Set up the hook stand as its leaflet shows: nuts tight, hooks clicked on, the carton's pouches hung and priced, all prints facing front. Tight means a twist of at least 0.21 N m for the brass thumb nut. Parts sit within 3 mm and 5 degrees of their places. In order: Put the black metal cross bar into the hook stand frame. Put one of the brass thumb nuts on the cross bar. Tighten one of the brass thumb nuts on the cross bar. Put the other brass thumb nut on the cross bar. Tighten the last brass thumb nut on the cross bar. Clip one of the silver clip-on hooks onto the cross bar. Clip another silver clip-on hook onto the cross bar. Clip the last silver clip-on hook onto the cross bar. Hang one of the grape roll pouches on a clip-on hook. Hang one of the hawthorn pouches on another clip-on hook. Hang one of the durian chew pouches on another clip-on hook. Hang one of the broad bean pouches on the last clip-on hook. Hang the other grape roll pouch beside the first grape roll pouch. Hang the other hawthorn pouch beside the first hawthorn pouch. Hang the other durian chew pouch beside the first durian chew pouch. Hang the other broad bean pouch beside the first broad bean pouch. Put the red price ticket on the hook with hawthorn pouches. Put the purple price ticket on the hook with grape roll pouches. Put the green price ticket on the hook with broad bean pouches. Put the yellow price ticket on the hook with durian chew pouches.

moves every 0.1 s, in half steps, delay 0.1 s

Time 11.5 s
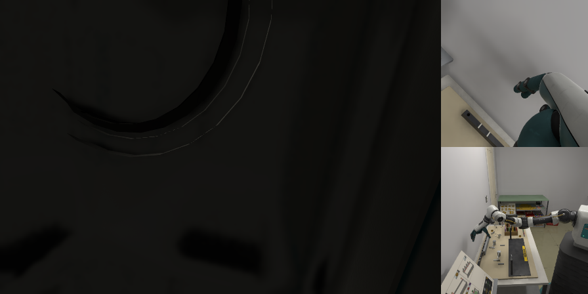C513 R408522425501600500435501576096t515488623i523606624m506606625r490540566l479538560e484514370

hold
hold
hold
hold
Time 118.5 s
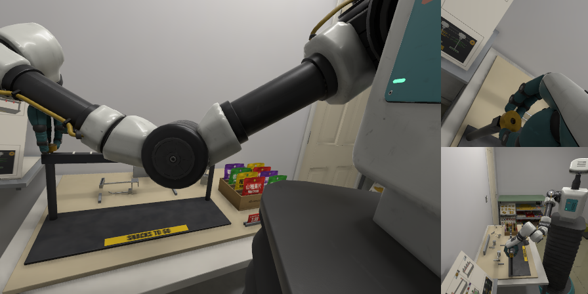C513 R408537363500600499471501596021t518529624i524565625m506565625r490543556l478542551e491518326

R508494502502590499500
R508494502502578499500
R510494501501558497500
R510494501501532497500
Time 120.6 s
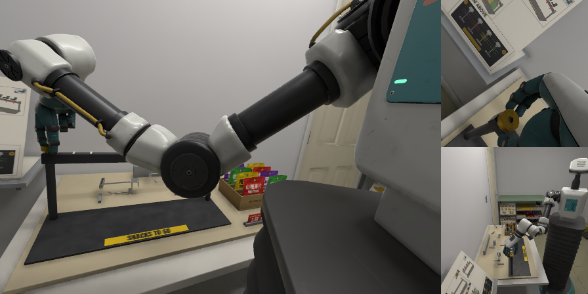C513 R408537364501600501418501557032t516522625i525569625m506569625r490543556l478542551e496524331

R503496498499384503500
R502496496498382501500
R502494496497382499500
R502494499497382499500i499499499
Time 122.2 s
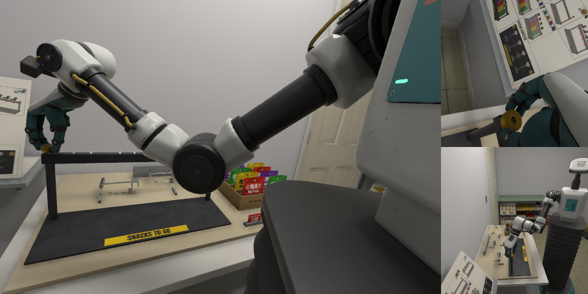C513 R408537363500600499406500533021t515531624i524567625m506568625r490540560l479539554e499526340

R504496502502618499500t502523491i498489497m499488496r500501497l500501498
R504496502503618498500t502525490i498488497
R505496504503614498500i498489497l500501499
R505496504503604498500t501524491m500490496r500501499l500501499
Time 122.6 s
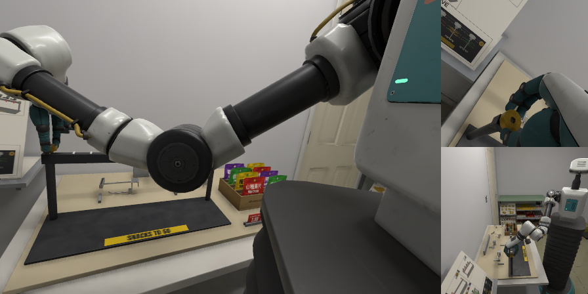C513 R408537363500600499452501588021t516531624i524567625m506567625r490541557l479540552e492520326

R506496506502596499500t501519493i498492498m500492497
R508496504502584499500t500508498i499497499m500497499
R508496504502570499500t500499500i500501500m500501500r500499501l500499501
R508496504499530498500t500498500i500504500m500504500
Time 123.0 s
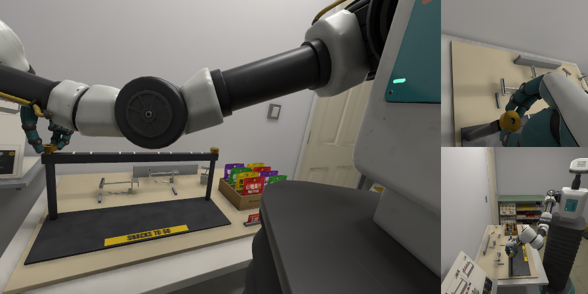C513 R408537363500600500522500597023t516528624i524566625m506566624r490542557l478541551e482504325

R508496502499482498500t501498499i500505500m500505500
R506498501499442498500t501500499i500503500m500502500
R506498498500420500500i501500500
R503496498500408500500i500499500
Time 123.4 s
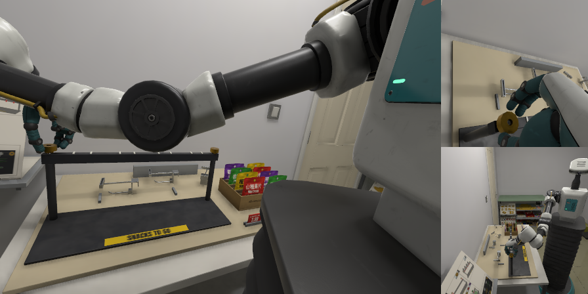C513 R408537364501600500506500600031t517524624i524571625m506570624r490540558l478540552e483505325

R503498498500396500500t499502500i500499500
R501498497500388500500t499498500r500500501l501500501
R503498498501384502500r500500502
R502496499501382502500i500501500m500501500r500500503l501499504
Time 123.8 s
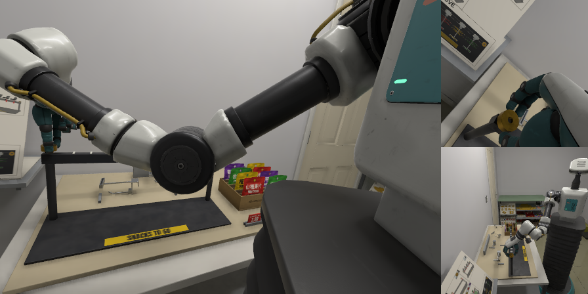C513 R408537364501600500438500578030t516525624i524570625m506569624r490540558l479540553e493521327

R502496499500384500500m500501501r500500504
R501496497500384500500r500500504l500500503
R502496496498382501500r500500502l500500502
R502496496497382499500r500500502
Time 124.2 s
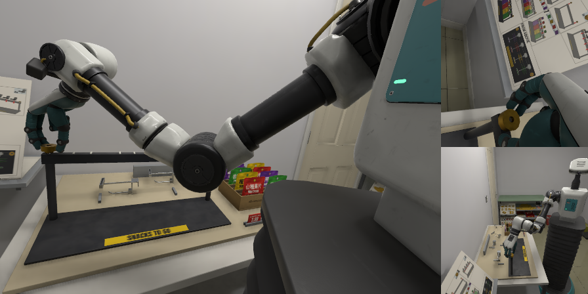C513 R408537364500600502402500518033t516523624i524571625m506571625r491540563l479539556e499526341

R503496498497382499500t499500501r500500502l500500502
R503496498497386499500t499503501i500501501m500495500r500500503l500500502
R503494498497402499500
R502494496497428499500t500505500m500499500
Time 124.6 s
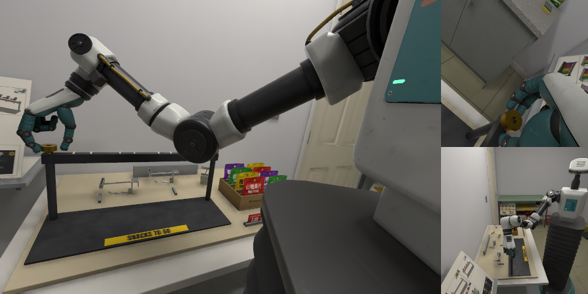C513 R408537364499600501426500433031t515524625i524572625m506569626r491540566l479539559e496517355

R504494495497484499500i500498500m500498500
R505496497500538500500t501508498i499494499m500495498r499500499l500500499
R506496498500582500500t502518494i499489497m500489496r500500497l500500498
R503496498500604500500t502524491i498488496m500486494r500500497l501500497
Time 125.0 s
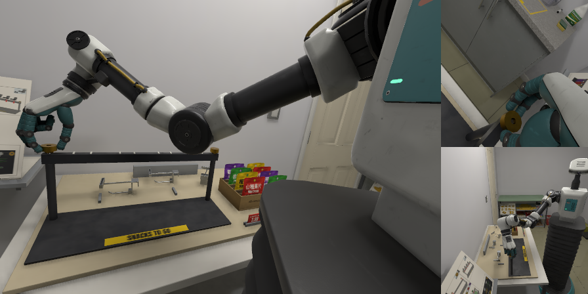C513 R408537364500600501432500427025t515529624i524569626m506568626r490540566l479539559e493513356

R503496498500614500500t503524491i498488497m499485494r500500497
R502496496500618500500t504526489i498486496m499483493r500500497l501501497
R502494499500620500500t504527489i498485496m499483493r500500497
R502494499502620499500r500500497l500500498
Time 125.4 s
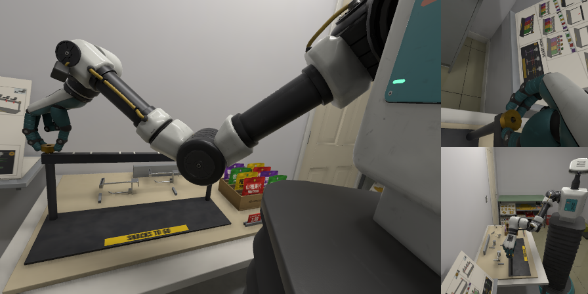C513 R408537363500600500400500505020t515532623i524568625m505567625r490540562l479540555e500525346

R502494499502618499500t503525490i498486496r500500497l500500498
R503494501503616498500t501522492i498488497m500488495l500500498
R503496501503616498500t500518494i499490497m501491496r500501497l500501498
R503494501504616499500t499514495i499492498m501493497
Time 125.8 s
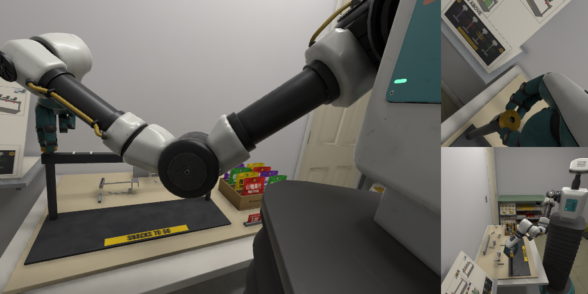C513 R408537363501600499436501577020t517531624i524568625m505565625r490540558l479540553e496523330

R504494502503608501500t499515495l500501499
R504494502503602501500t499518494m500492497r499501499l500501499
R504494502502590499500t500510498i499496499m500496499r500501500
R504494502500574500500t501501500i500501500m500501500r500500501l500499501
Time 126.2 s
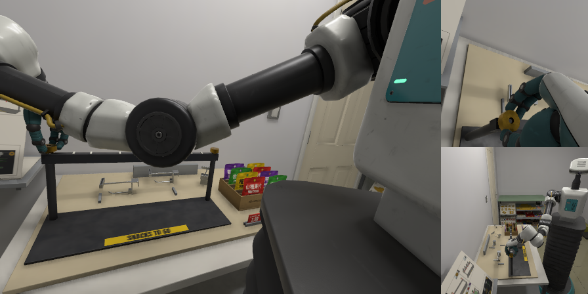C513 R408537363500600500505500600021t515529624i524566625m506564624r490541556l478541551e485510324

R505494504500548500500t501499500i500503500m500503500r500499501l500499501
R506496501500500500500t502498499i500506500m500505500
R504498499500456500500i500503500
R503498498498426501500i501500500
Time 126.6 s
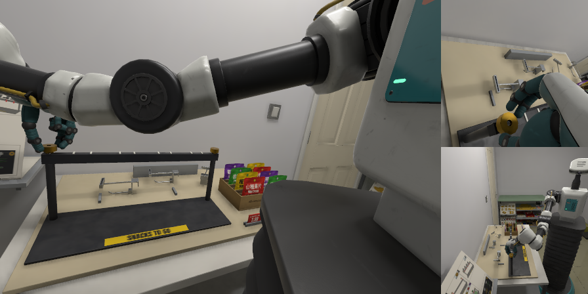C513 R408537364501600500524499597030t516524624i524570625m506568625r490541558l478540552e480499325

R503496498500412500500i500499500
R503498498500402500500t500501500i500499500
R503498498500392500500
R502496499500386500500
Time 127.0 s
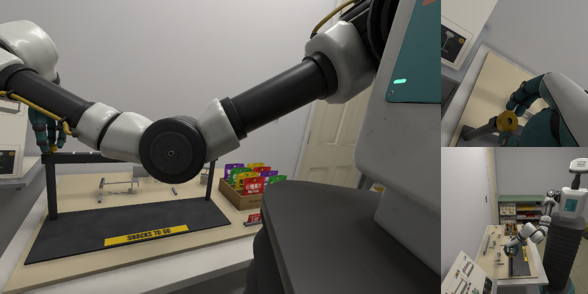C513 R408537364501600500471500596030t517525624i524570625m506570625r490541558l478540552e490516325

R502496499501382502500t499498500r500500501l501500501
R501498497500382500500i500501500m500501500r500500504l501499504
R502498496500384500500
R502496496498382501500r500500503l500499503
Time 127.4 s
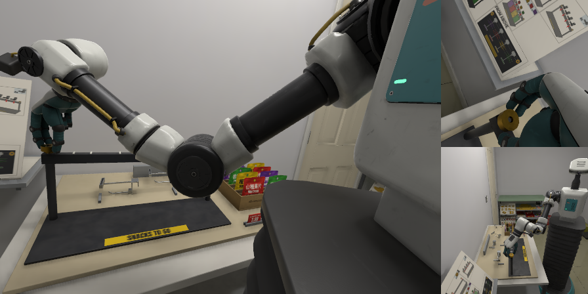C513 R408537364501600501407500536031t516524624i524570625m506570625r490540560l479540555e498525335

R502496496498382501500r500500502l500500502
R502494499497382499500t499500501r500500502
R503496498497384499500t499499501i499500501r500500504l500500503
R503494498497394499500t499504501i499497501m500496501
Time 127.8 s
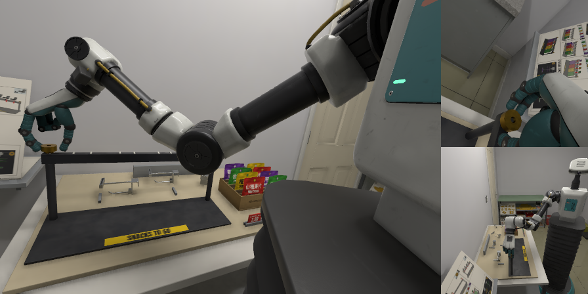C513 R408537364500600502410501456033t516523624i524571625m506571625r490540563l478539557e499521351

R502494496497412499500t500505500i500496500
R502494496497442499500t500506500i500494500m500501500
R505496497498474501500t500504499i500497499m500497499
Rt501513496i499494498m500493497r500500498l501500498
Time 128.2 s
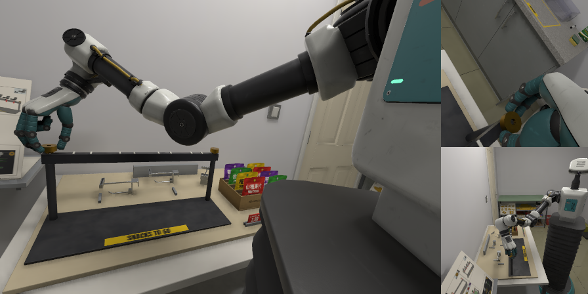C513 R408537363500600500444500417026t515527625i524567626m506569626r490540566l478539559e490508356

Rt502520493i499491497m499489496r500500497
Rt502516495i499492498m499491497l501500497
R502494499500506500500t502519493i499490497m499488495r500500497
R502494499500530500500t502519493r500500497l501500498
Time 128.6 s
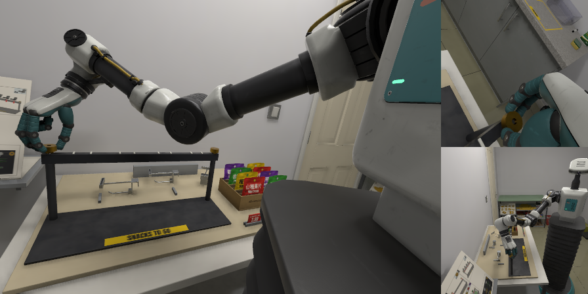C513 R408537364499600500446499416020t515531624i524565625m506568625r490540563l479539557e490508357

R502494499502558499500t502521493i498489497m500487496r500500497l500500498
R503494498502588499500t501522492m500486495r500500497l500500498
R502496499500606500500t501524491i498487496m500485495l500500498
R502496499501616502500m500485494r500501497l500501498
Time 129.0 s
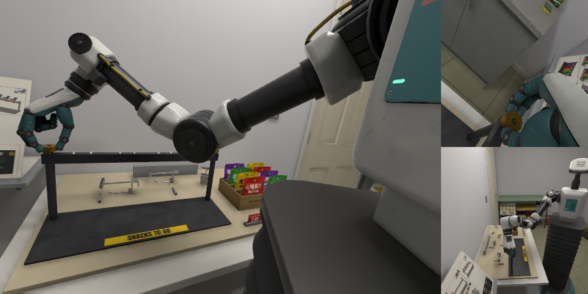C513 R408537363500600500414500448020t516532624i524565625m506568625r490540560l479539554e496516355

R503496501500618500500t501523491l500501498
R503496501502618499500t501522492i498488497m499486495
R504496502502618499500t501520493i498489497r499501499l500501499
R504496502503620498500t500520493m499487495
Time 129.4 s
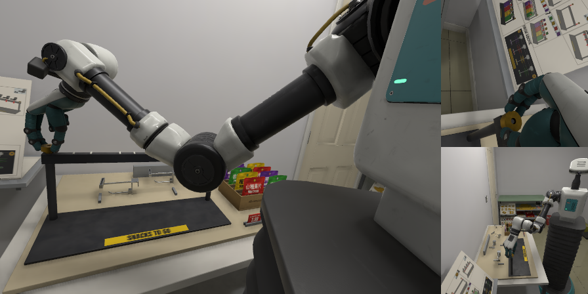C513 R408537363500600499404500527020t517531624i525565625m506568625r491541557l479540552e500526341

R505496504503618498500t499519494i497490497m500488496r499501499l500501499
R505496504503618498500t498518494i498491497m500489496r500501499
R507496503502616499500t498517494m500490496
R509496503502608499500i498492497m499491496r500501499
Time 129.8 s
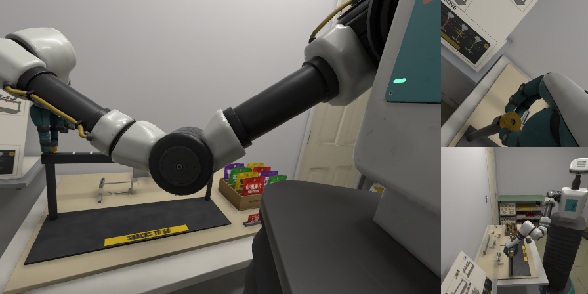C513 R407537363500600500454500589020t517530624i524564625m507567625r490542556l478542551e493521327

R509496503501602497500t498515495i498493498m499492497
R509494503501590497500t499508498i499497499m500496499
R511494502501576497500t500501500i501500500m501501500r500499500
R510494501501544497500t500498500i501503500m500503500
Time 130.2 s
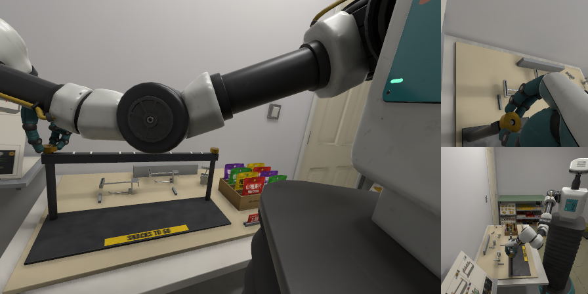C513 R407537363499600500519500598022t518529624i524564625m507566625r490543556l478542551e483506325

R510496501501496497500t500498499i500505500m500505500
R507498500499454498500t500498499i500505500
R505500497499426498500i500503500m500502500
R503498498500412500500t499501500
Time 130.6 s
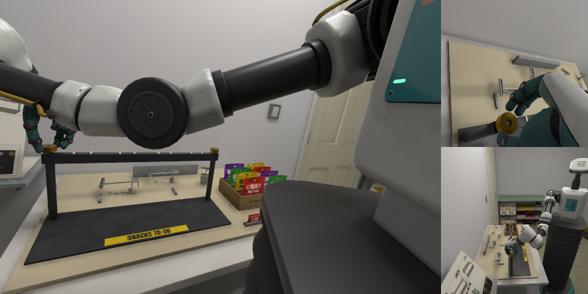C513 R408537364500600500517500599031t518524624i525569625m507571625r490542556l478542551e482504325

R502498499500400500500
R502496499500390500500t499499500r500499502l500499502
R502496496500384500500t498499500i499500500r500499506l500499503
R503496498501382502500r500499505l500500504
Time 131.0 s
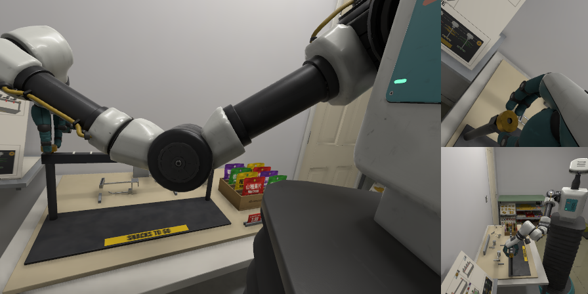C513 R408537364501600500443501582031t517524624i525570625m507571625r490541557l478541552e492520327

R502496499501382502500i499501500l500500504
R502496499500382500500t499499500r500500502l500499503
R502498496500382500500r500500502l500499502
R502496496497382499500r500500502l500500502
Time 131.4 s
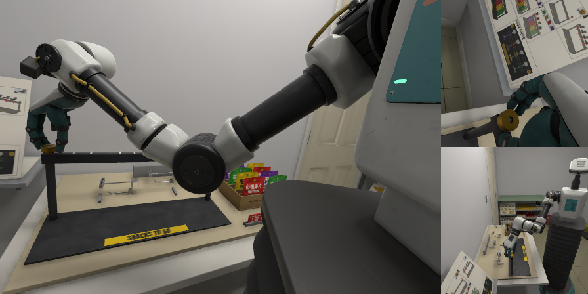C513 R408537364500600501403500524032t516524624i524571625m507571625r490540562l478540556e499526339

R502496496497382499500r500500502l501500502
R502494499497384499500t500502500i500499500m500498500r500500503l501499502
R503496498497396499500t500504500i500497500m500496500
R503494498497414499500i500497500m500496500
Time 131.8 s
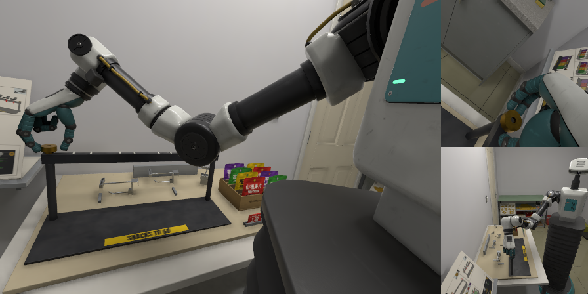C513 R408537364500600502422501438031t515524624i524571625m507570625r490540565l479539559e497518354

R504494495497464499500t500504500i500497500m500501500
R503494498498522501500t500503500i500497500
R506496498500572500500t500501500i500497500
R505498497500600500500i500501500m499500500
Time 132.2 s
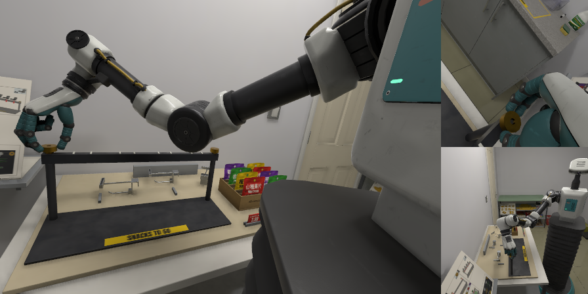C513 R408537364499600500430500428026t515528624i524567625m507570625r490540566l479539559e493511357

R502498496500614500500t501512497i499494499m499493498r500500499l500500499
R499498498500618500500t502524492i498488497m499486496r500500497l501500497
R500496500500618500500t503530488i498484495m500483494
R501496502502618499500r500500497l501501497
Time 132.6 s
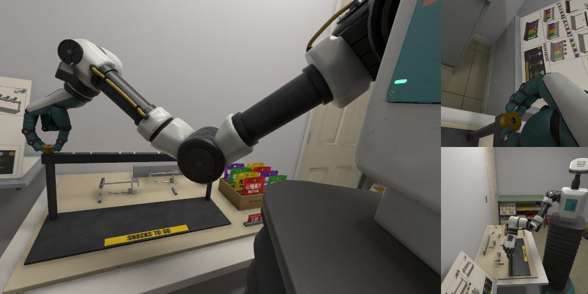C513 R408537363500600500401500488021t516532623i524567625m506569625r490540565l479539558e500524347

R504496502502618499500t502529487i498484495m500484494r500500497
R504496502502620499500t501525490i498487496m499486495r500500497l500500498
R504496502503618498500i497487496r500500497l500500498
R505496504503616498500r500500497l500500498
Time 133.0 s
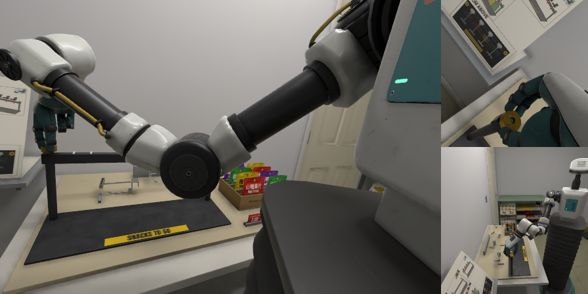C513 R408537363500600499424501566020t517532624i525566625m507568625r490540561l479540555e496524331

R505496504503610498500t500524490i497488496m500487495l500501498
R508496504502602499500t499523491m500489496r500501498l500501498
R508496504502594499500t499515495i499492498m500493498l500500499
R508496504502582499500t500504499i500498500m499498500r500500501l500499501
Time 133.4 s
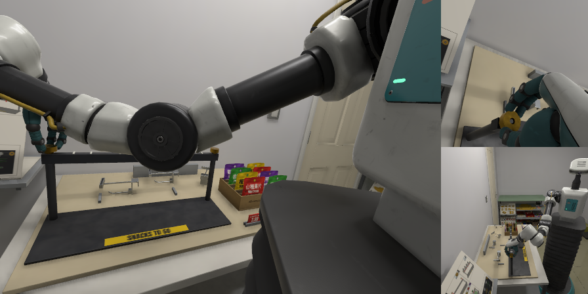C513 R407537363500600499499501600020t518531624i524566625m507567625r490541558l479541552e486512324

R509496503501562497500t500499500i500502500m499502500
R509496503499516498500t500498500i500505500m500504500
R508496502499468498500t500499500i500505500m500505500
R507498500500434500500i500502500m500501500
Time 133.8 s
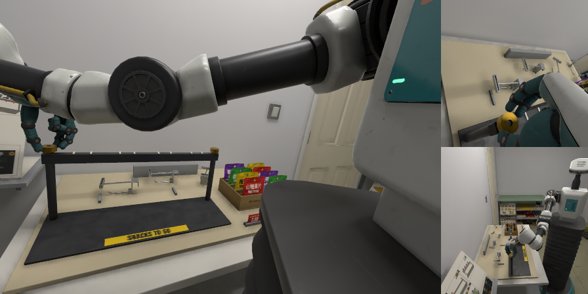C513 R408537364501600500527500596029t518526625i525569625m506570625r491540559l478540553e479498325

R503498498500414500500t499502499
R503498498500404500500
R503498501500394500500
R503498501500386500500
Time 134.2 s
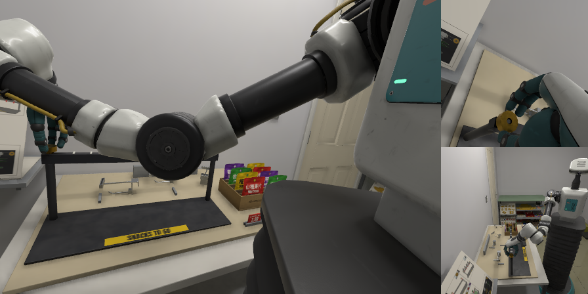C513 R408537364501600500468500595029t518526624i525570625m506570625r491540559l478540553e489515325

R502496499501382502500
R502496496501382502500
R502496496498382501500
R501496497498382501500t499497500r500500502l501500502
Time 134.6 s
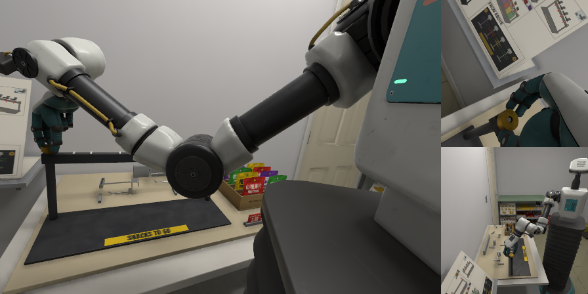C513 R409537364501600501409500542028t517527624i525570625m506570625r491540559l478540553e498525334

R501496497498380501500
R502496496498382501500t500498500l500500501
R502494496497384499500t499499500r500500502l500500502
R503494498497390499500t498503500i499496500m501496500r499500505l500499505
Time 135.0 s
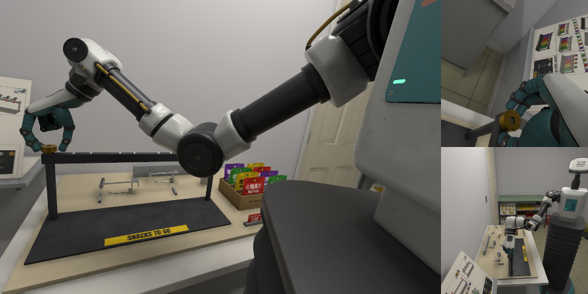C513 R408537364500600502408500462031t517524624i524570625m506570625r491540561l479540555e499522350

R503494498497406499500i499501500m501500500
R503494498497442499500r500500503
R505494497498498501500t500502501
R505494497500552500500t500502500
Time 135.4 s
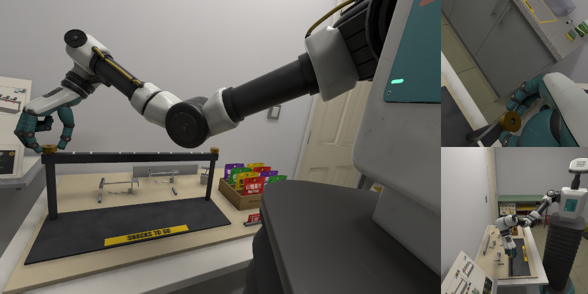C513 R408537364500600501440500420028t515527624i524570625m507570625r490540566l479539560e491510356

R505496497500590500500t500503500i500501500
R502496496500608500500t500504499i500498500m500497500l500501499
R502498496500618500500t501515496i499492499m499491498r500500498l500501498
R501498497500618500500t503525491i499486497m499485495r500500497l501500497
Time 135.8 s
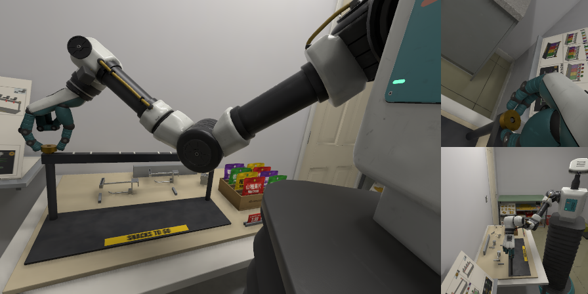C513 R409537364500600501404500471025t515531624i524571625m507570625r490540566l479539559e498521353

R501498497500618500500t504529488i498485496m499485494l501500497
R501496497502618499500t504528488r500500497
R502496499502618499500t504529487i498484495m500486494r500500497l501500498
R500496500503618498500m500486495r500500497l500500498
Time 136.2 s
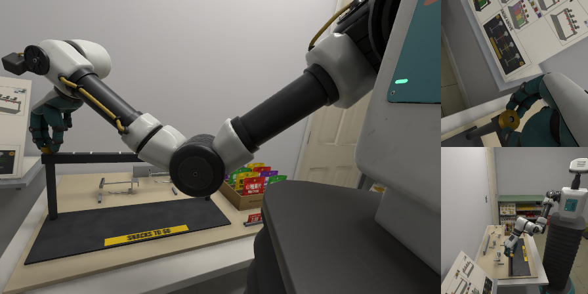C513 R409537363500600499413501550020t515533623i524569625m506567624r490540562l479539556e499526336

R501496502503618498500t504528488r500500497l500500498
R501496502503614498500t503527489i497486496m499488496l500500498
R502496503502606499500t503526490m499489496r500501497l500501498
R502496503502598499500t502522492i498490497m500492497r500501498
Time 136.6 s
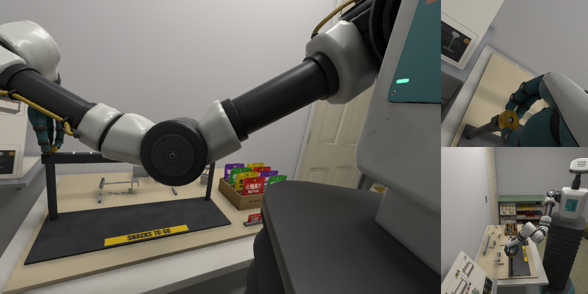C513 R408537363500600499476501597020t515532624i524568625m506565625r491540559l479539553e490517325

R505496504502586499500t501510497i500496499m500497499r499500500l501500500
R505496504501572497500t500500499i501501500m500501500r500499502l500499501
R506496506501552497500t500498500i501503500m500503500
Rt501497500i500506500m500505500
